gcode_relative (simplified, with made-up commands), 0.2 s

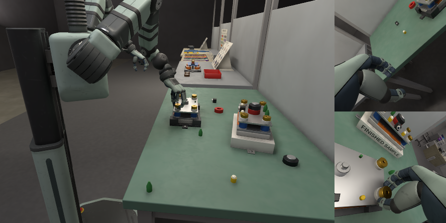R 413 -85 941, 0 -1 -100, 40 -92 1, 23, tips 12 21 104, 20 56 105, 5 56 105, -8 36 46. L 374 389 1015, 0 -1 -100, -94 34 0, 37, tips 12 -15 105, 20 -64 105, 5 -64 105, -8 -34 55. Base. Camera 53 -863 1248, 34 86 -37, 93 -37 1

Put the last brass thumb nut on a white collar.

T1 G91 G1 X-1.7 Y0.3 Z0.8 A0.2 B0.3 C22.4 S29.4
T1 M100 (thumb) 0.1 -5.0 0.3
T1 M100 (index) 0.2 5.9 0.2
T1 M100 (middle) 0.0 4.6 0.0
T1 M100 (ring) 0.0 -0.1 1.0
T2 G91 G1 X-0.6 Y-0.1 Z0.3
